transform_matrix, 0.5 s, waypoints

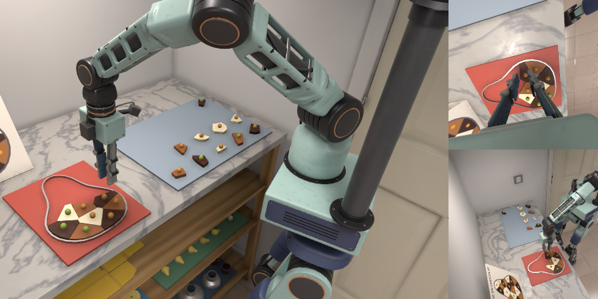R 507 187 93, 1 1 -100, -97 25 0, 24. Base. Camera -31 780 719, 29 -77 -56, -90 -42 10
matrix: -0.249 -0.968 0.006 0.507 -0.968 0.249 0.005 0.187 -0.006 -0.004 -1.000 0.093; gripper: 0.024
base: 0.000 0.000 0.000

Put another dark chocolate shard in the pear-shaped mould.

matrix: -0.249 -0.969 -0.001 0.454 -0.969 0.249 -0.001 0.047 0.001 0.000 -1.000 0.100
